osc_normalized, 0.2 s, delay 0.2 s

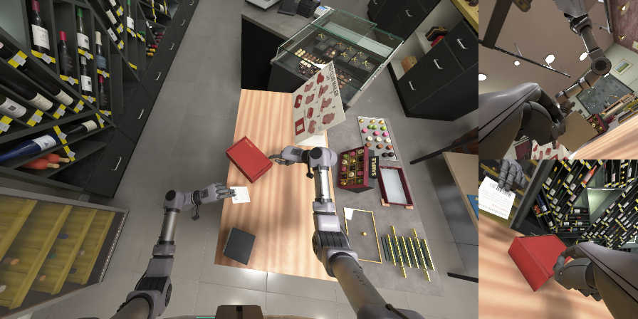R 542 -216 989, 10 19 -98, 45 87 21, 0, tips 33 78 95, 26 110 122, 5 40 64, -11 38 59, -27 36 54. L 367 33 1030, 20 -89 -41, -6 41 -91, 0, tips 15 -41 123, 21 -52 125, 5 -52 125, -12 -43 56, -28 -40 51. Base. Head 0 66. Camera 219 0 1748, 41 0 -91, 0 -100 0

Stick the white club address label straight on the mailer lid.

[0.000, 0.000, 0.000, 0.000, 0.000, 0.000, 1.00, 0.000, 0.000, 0.000, 0.000, 0.000, 0.000, 0.000, 0.000, 0.000, 0.000, 0.000, 0.000, 0.000, 0.000, 0.000, 0.264, -0.040, 0.093, 0.007, 0.014, 0.189, 1.00, 0.000, 0.000, 0.000, 0.000, 0.000, 0.000, 0.000, 0.000, 0.000, 0.000, 0.000, 0.000, 0.000, 0.000, 0.000, 0.000, 0.000, 0.000, 0.000, 0.000]
